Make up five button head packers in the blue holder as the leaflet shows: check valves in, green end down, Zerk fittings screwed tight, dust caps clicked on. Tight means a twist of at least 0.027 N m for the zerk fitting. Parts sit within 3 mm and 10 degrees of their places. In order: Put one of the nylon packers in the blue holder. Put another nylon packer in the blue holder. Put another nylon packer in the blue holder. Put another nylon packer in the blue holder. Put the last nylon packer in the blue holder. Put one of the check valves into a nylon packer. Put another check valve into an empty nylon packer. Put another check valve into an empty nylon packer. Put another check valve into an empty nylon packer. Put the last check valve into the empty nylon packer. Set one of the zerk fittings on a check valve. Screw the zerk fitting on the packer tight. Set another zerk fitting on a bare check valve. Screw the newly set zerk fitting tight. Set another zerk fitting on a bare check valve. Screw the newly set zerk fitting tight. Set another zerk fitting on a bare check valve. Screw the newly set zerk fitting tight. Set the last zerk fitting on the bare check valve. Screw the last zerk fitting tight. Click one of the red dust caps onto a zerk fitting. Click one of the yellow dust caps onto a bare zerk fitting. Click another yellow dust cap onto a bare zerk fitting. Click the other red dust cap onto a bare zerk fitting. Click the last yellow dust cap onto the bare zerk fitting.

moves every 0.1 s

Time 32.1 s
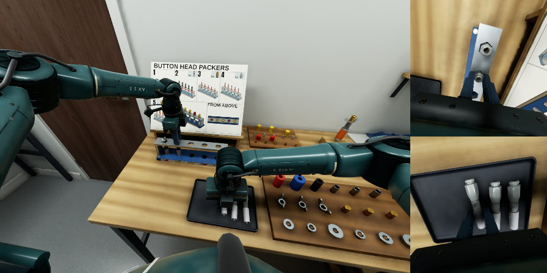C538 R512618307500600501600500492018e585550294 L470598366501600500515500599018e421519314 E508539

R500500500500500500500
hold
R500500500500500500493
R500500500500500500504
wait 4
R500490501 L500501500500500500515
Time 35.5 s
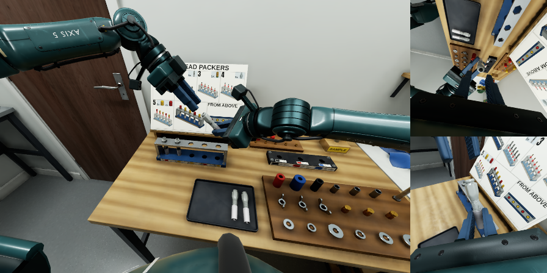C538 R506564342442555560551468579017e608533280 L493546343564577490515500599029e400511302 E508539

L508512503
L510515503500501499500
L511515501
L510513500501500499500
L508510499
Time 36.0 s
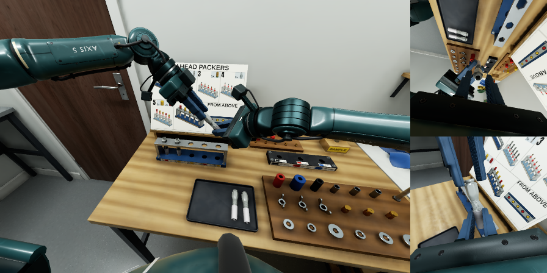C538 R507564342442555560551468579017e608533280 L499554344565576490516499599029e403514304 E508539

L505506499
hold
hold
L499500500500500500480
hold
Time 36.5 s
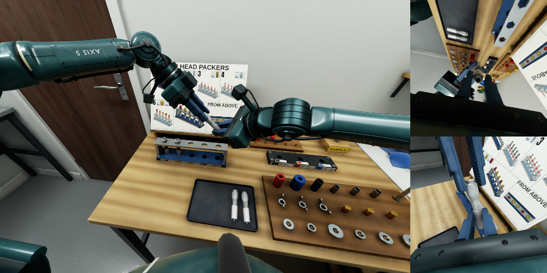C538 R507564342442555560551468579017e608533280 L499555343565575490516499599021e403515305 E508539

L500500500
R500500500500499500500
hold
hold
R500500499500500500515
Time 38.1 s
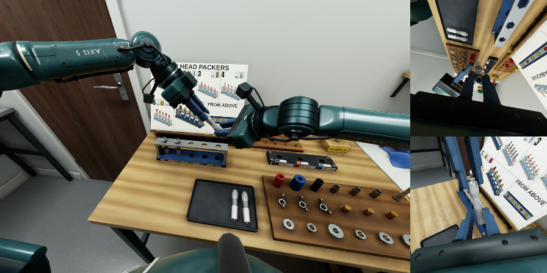C538 R509562339443556560552469579023e610531278 L499555344564576490516499599018e403515305 E508539

R515508478488515499500e502491496 L493507509501500509500
R512516479485519499500 L489513516502500516500
R508522481483521498500 L485517522503499521500
R506524482483521498500 L483518524504499524500
R506524482483520498500 L481517524504500525500e533485507
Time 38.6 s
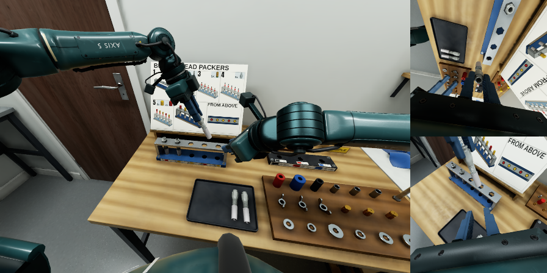C538 R515571328465574557576488563023e608529280 L493562353538592494515500599018e414509308 E508539

R506524480483521498500 L481517524504500525500e535488507
R506524480483521499500 L482515523504499523500e534493507
R505523481483521499500 L486511517503499517500
R505523480483521498500 L491507512502500512500
R505523480483520498500 L495504506501500506500
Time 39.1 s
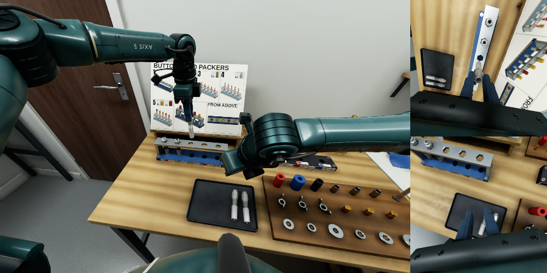C538 R518584317486591539595501530023e600531287 L485569363502600500515500599018e430506311 E508539

R505523479483521498500
R505522479483521498500
R505522479483520499500 L501500500500500500500
R504524480484519499500 L501500500
R503525481486518499500
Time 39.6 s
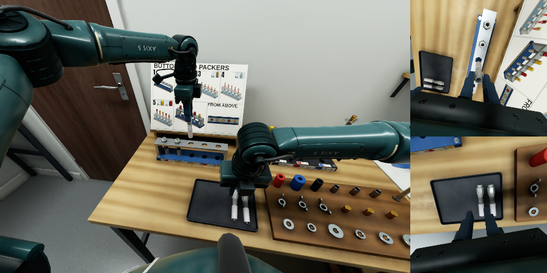C538 R520597305499599510600502491023e595537290 L484569364500600500515500599018e431506312 E508539

R502523488491512499500
R501520494496505499500
R500512498
hold
hold
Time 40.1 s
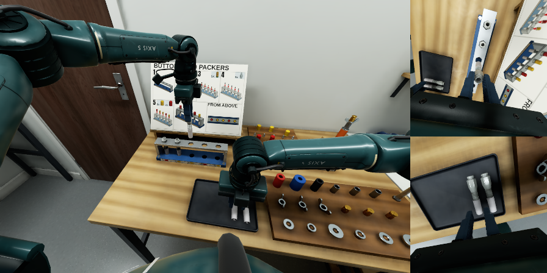C538 R520605302501600501598500480023e594542291 L484569364500600500515500599018e431506312 E508539

hold
R500509501 L500507500
R499519502e498505501 L500515500500500501500
R499521501e497507501 L499519500
R500518501 L500519500
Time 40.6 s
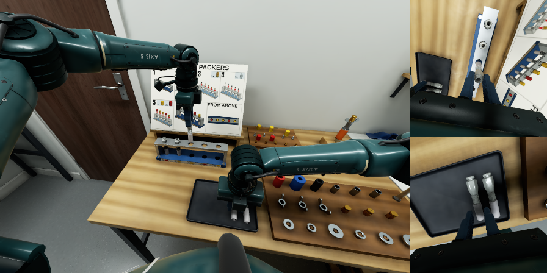C538 R520612302501600501598500480023e593545291 L484576364499600500515500599018e431508312 E508539

R500517500 L500519500
R500515500 L500519500
R500508500 L500524500
L500528500
R500500500 L500527500
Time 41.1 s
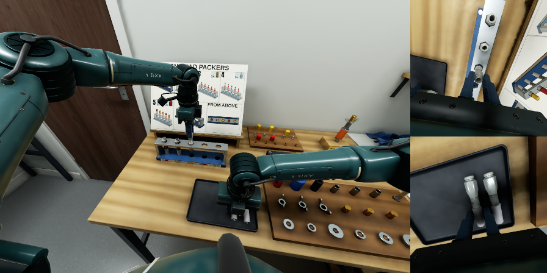C538 R520617302500600502598500480023e593548291 L484589364499600500515500599018e431514315 E508539

L500523500
L500518500
L500513500
L500511500
L500509500e503501501
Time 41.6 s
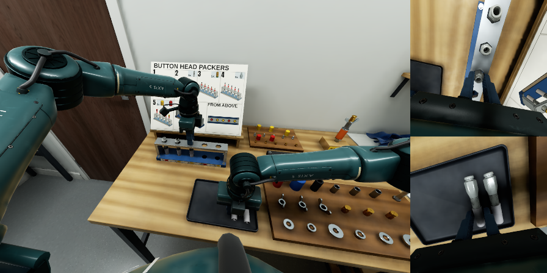C538 R520617302500600502598500480023e593548291 L484597364499600500515500599018e431518316 E508539

L500506500
hold
hold
R500500500500500500487
hold
hold
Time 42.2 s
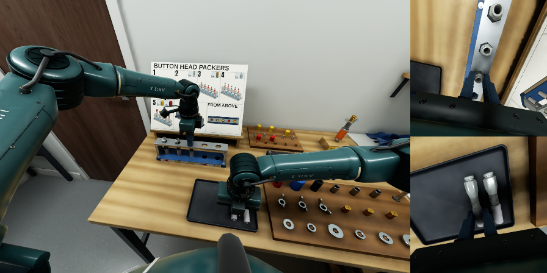C538 R520618302500600502598500480017e593548291 L484598364499600500515500599018e432518316 E508539

hold
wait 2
R500490500500500500504 L500500500500500500515
R500478501 L500498500500500500511
R499466504502497500500 L500489500
R498461507505493501500 L500478499500500499500
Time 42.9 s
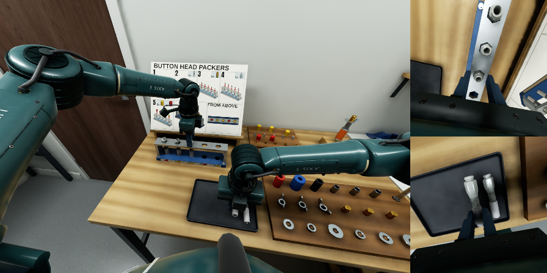C538 R520609303500600503598500482017e594543291 L484596364499600500515500599033e432517316 E508539

R496463514510488501500 L502464495500500495500
R494470521514482501500 L504454490499500491500
R493475524516479501500 L507451483497500484500
R493478525517479502500 L510452478496500478500
R492479525518479502500 L511451475496500476500e461494483
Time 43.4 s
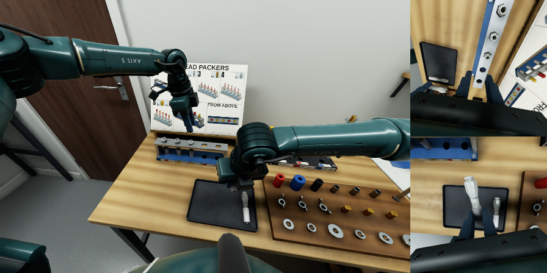C538 R517593314493596528599503515017e596534290 L487573357523597497514500599029e418510310 E508539

R492479524518479502500 L512451474496501475500e463497482
R492479523517479502500 L511452474496501476500
R492478524517479501500 L510456477497500478500
R492478523517478501500 L508466483497500483500
R491478522517478502500 L505478489498501488500
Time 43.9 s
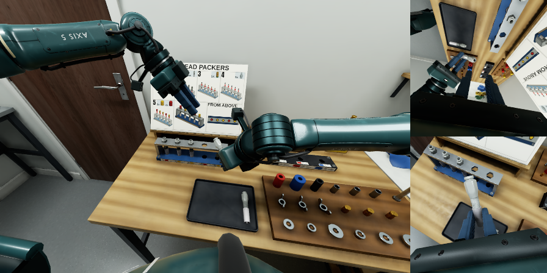C538 R513581327474582551585494553017e602531286 L493548344559580492515500599029e402511302 E508539

R492478522517479502500 L502490495
R492478522517479502500 L501497498499500498500
R491478521518479502500
R492479519517480502500 L500501500
R493483515513484501500
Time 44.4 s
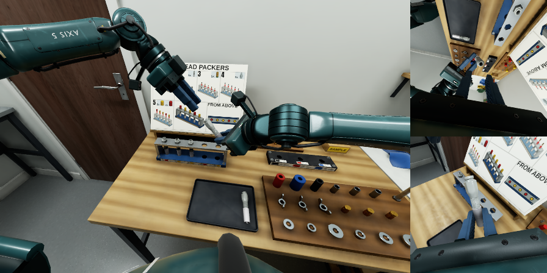C538 R508568339449561560559474576017e607531281 L493546343564576490515500599029e400512302 E508539

R496488511509488501500
R498494506505494501500
hold
R500500500500500500500
hold
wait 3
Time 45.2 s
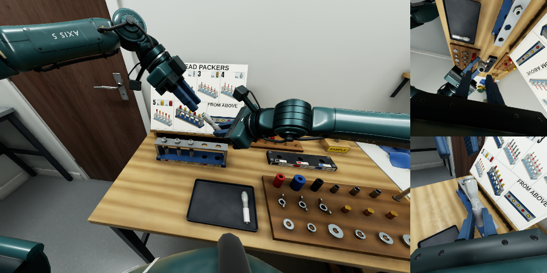C538 R507565342442556559551468580017e609531280 L493546343564576490515500599029e400512302 E508539

L504506502
L508513503500500499500
L510516502499500499500
L510514501499500499500
L510512500500500499500
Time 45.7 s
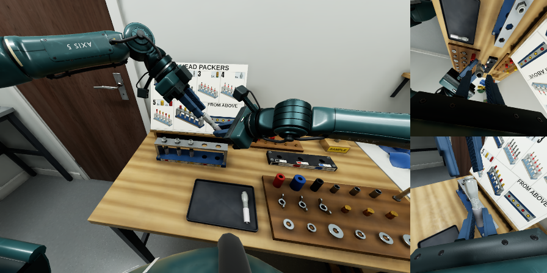C538 R507565342442556559551468580017e609531280 L497552344565576489515501599029e402514304 E508539

L509511499
L505506499
hold
hold
L500500500500500500480
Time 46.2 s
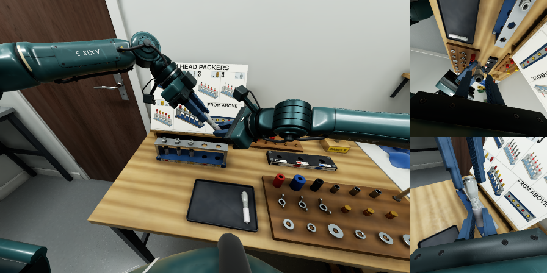C538 R507565342442556559551468580017e609531280 L499555343565575490515500599029e403515305 E508539

hold
hold
hold
hold
hold
R500500500500500500514
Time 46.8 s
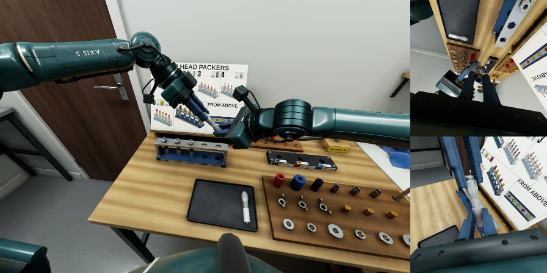C538 R507565342442556559551468580017e609531280 L499555343565575490515500599018e403515305 E508539

R500500500500500500506
hold
hold
R503497497
R508492491
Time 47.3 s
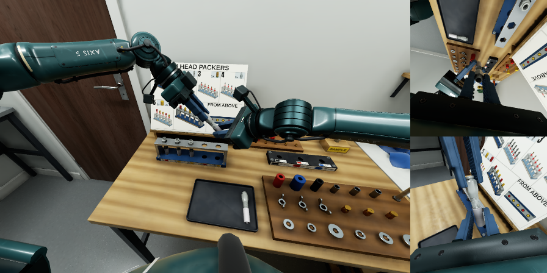C538 R508565341442556559551468580023e609531279 L499555343565575490515500599018e403515305 E508539

R514493484497504500500 L500502502500500503500e504494500
R517502478491511499500 L500505506501500507500e511490503
R517511477486516498500 L500510512502500513500
R514519479484519498500 L499515518503499519500
R511523481483520498500e491494508 L498517521504499523500
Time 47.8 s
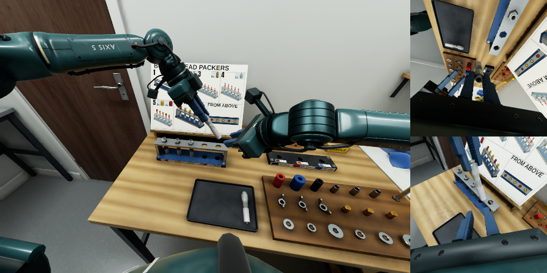C538 R516568330456568559567481572023e612528276 L499559348550586492515501599018e412510308 E508539

R511525480483521498500 L498518522504500524500
R511523480483520498500 L498517522504500524500
R511524479483520497500 L498516522504500524500
R511523480483520497500 L498513518504500521500
R510523479483520498500 L499509513503499515500
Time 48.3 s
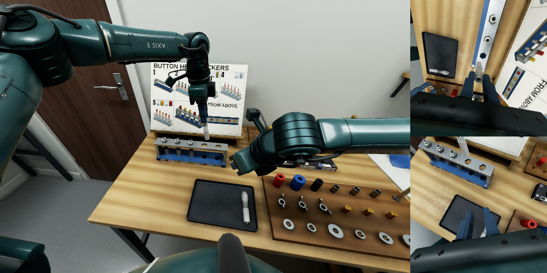C538 R522581319480587546589497545023e607528281 L498568360508600498515500599018e436506312 E508539

R510523478483520498500 L499505508502499509500
R510523478483520498500 L499503504501500504500
R509522478483520498500 L500501501
R509522478483519498500
R509523478484519498500
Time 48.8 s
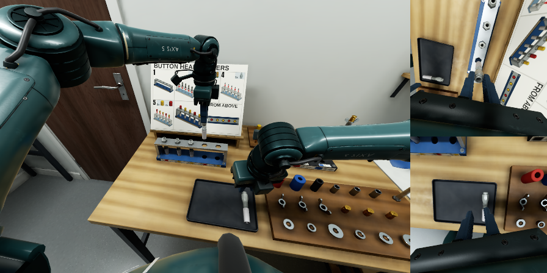C538 R527593307495598519600503508023e603532284 L498569362500600500514500599018e442507313 E508539

R508524479485518498500
R506524484488514498500
R503522491494507499500e497510502
R501516496498503500500e498505501
R500507499
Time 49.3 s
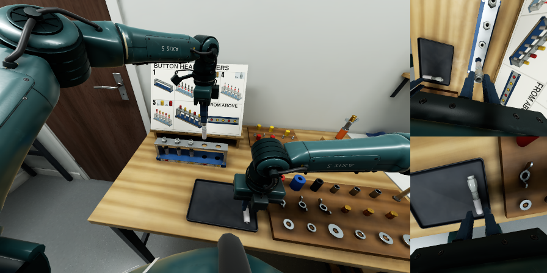C538 R529605300500600502599500486023e602538285 L498569362500600500514500599018e442506313 E508539

hold
hold
R500509501 L500507500
R499518502500499499500 L500515500e502503502
R499520502 L500519500
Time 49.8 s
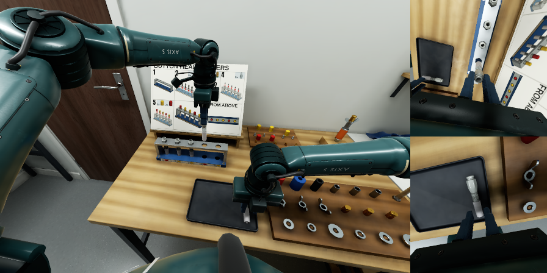C538 R529609300500600502599500487023e602540286 L498572362500600500514500599018e442507313 E508539

R500518502 L501519499
R500516500 L500518500
R500515500 L500520500
R500509500 L500524500
L500527500
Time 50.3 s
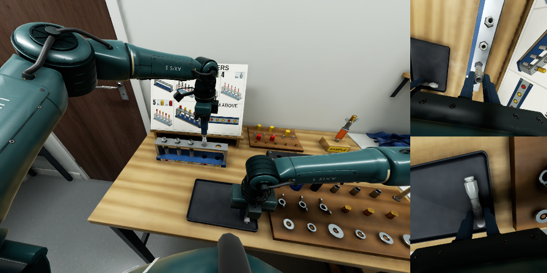C538 R529617300501600502599500487023e601544286 L498584362500600500514500599018e442512315 E508539

L500527500
L500524500
L500519500
L500514500
L500511500
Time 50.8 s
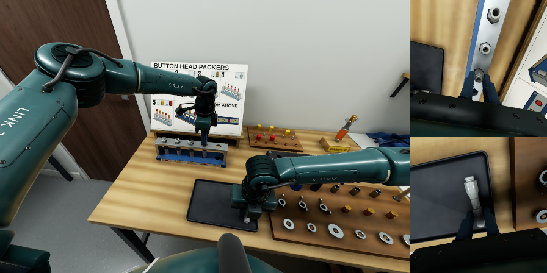C538 R529617300501600502599500487023e601544286 L498595362500600500514500599018e442518317 E508539

L500509500
L500505500
hold
hold
R500500500500500500488 L500500500
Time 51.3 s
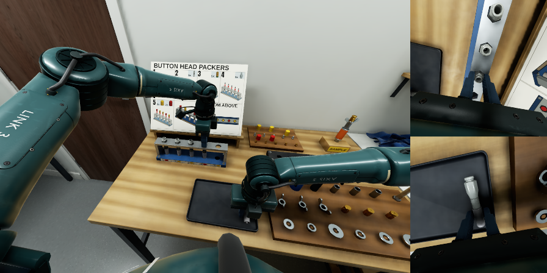C538 R529617300501600502599500487023e601544286 L498598362500600500514500599018e443519317 E508539

hold
hold
hold
hold
R500500500500500500493
R500500500500500500504
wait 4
R500490500 L500500500500500501515
R499478501 L500498500500500501511
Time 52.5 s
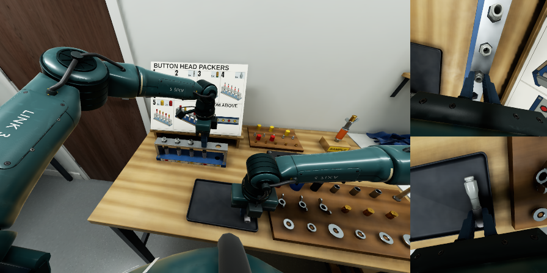C538 R529614300501600502599500487017e601543286 L498598362499600500514500599022e443519317 E508539

R498467504502498501500 L500490500500500500500
R497462507504495501500 L500478499500500499500
R494465514509489501500 L499465496499500495500e488480494
R490469522514483501500 L498454491498500491500
R487474525516480502500 L496451485497500484500
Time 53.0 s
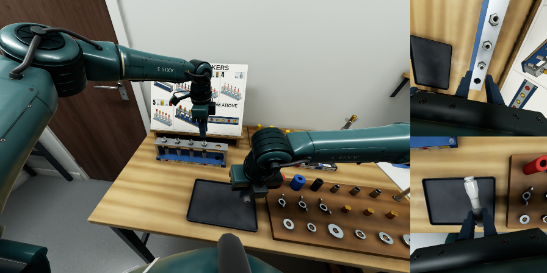C538 R526596308496598519600502507017e601534286 L498581359509600499515500599029e437511314 E508539

R487478525517480502500 L495452480497500478500
R487479526517480502500 L494451477497500476500
R487478526517479502500 L494450476496501475500
R487478525517479503500 L495453477496501476500
R487478524518479503500 L495456480496500478500e461505482
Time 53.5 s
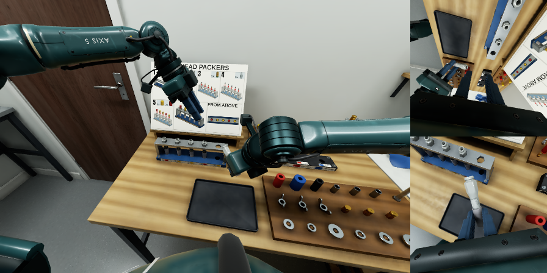C538 R519584322480587545589498545017e603530284 L494554347552585493515499599029e409509306 E508539

R487478524518480502500 L496466484497501483500e473504486
R486478524517480502500 L497477490498501488500
R486478524517480503500 L499490495
R487478523517480503500 L500498499
R487478522517479502500 L501500500499500500500
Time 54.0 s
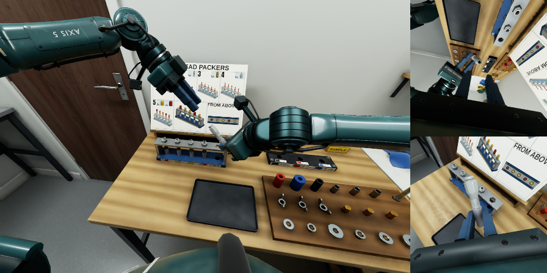C538 R511572335456568559567481572017e607529281 L493546343563577490515500599029e400511302 E508539

R487479520516481502500 L500500500
R489483516513484502500
R493489511509489502500
R497494506505495501500
hold
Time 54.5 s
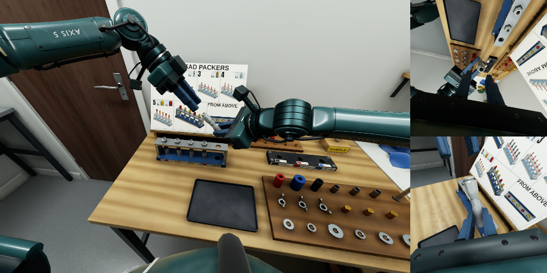C538 R507565342442556559551468580017e608530280 L493546343563577490515500599029e400511302 E508539

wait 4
R500501500
hold
hold
hold
L504507501500500499500
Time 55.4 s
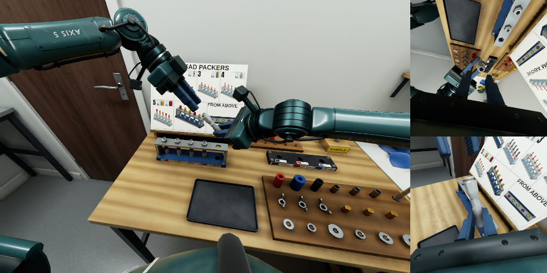C538 R507565342442556559551468580017e608530280 L493546343563577490515500599029e400511302 E508539

L508513502
L510516502500500499500
L510515501500500498500
L509513500
L508511499
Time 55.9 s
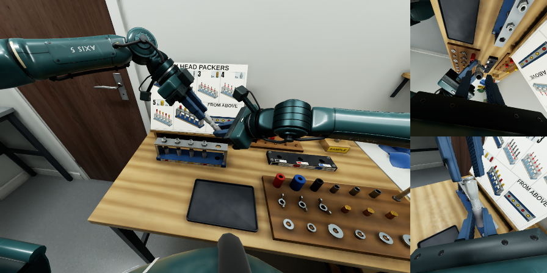C538 R507565342442556559551468580017e608530280 L498553343565575490515500599029e402514304 E508539

L505506500
L502502500
hold
L500500500500500500480
hold
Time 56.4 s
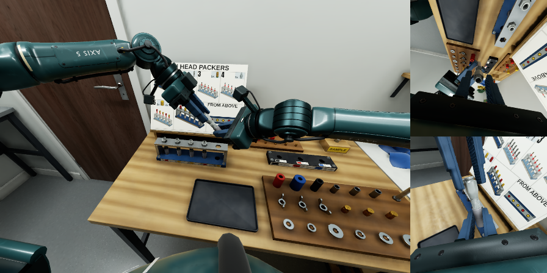C538 R507565342442556559551468580017e608530280 L500555343565575490515500599026e403515305 E508539

L500499500
hold
hold
hold
R500501500500500500515
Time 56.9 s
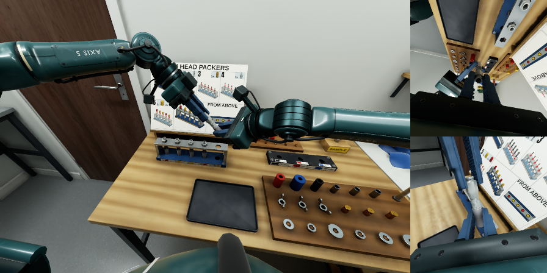C538 R507565342442556560551468580017e608530280 L500555343565575490515500599018e403515305 E508539

R500501500500500500506e499495500
R500500500e499495500 L500500500
Re500499500
hold
hold
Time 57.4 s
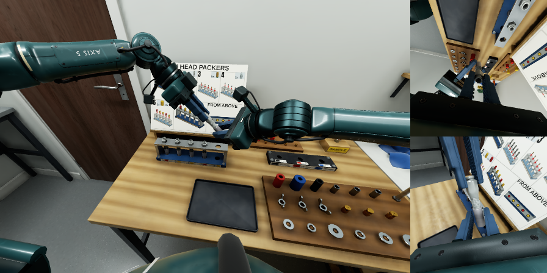C538 R507565342442556560551468580023e608529280 L500555343565575490515500599018e403515305 E508539

R503497497
R509492491
R519489484497503500500 L502502502500500503500
R531490478492508499500 L505505505501500507500
R540493476488514499500 L508509510502500513500
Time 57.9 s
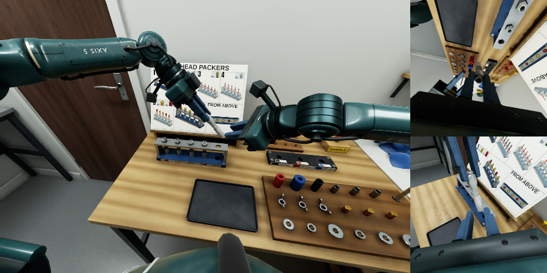C538 R516562335446559560555472578023e615526272 L501556344561578490515501599018e406513306 E508539

R544498475485518498500 L512514515503500519500
R546502475483520498500 L514517519504500523500e552480512
R547504475482520498500 L515518520504499525500e560482510
R546503475482520498500 L514517520504499525500
R546502474482521498500 L514516520504500524500
